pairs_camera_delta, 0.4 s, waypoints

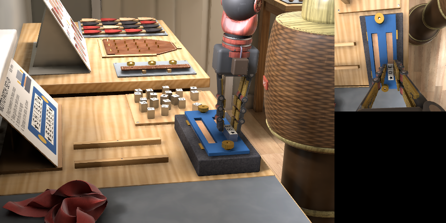R 141 24 1283, -6 93 37, 98 -1 18, 23. Camera 555, 1 -93 -36

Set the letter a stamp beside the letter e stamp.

position x=-5 y=-11 z=+0 rotation rx=+0.0 ry=+0.6 rz=-1.0 grip=+5
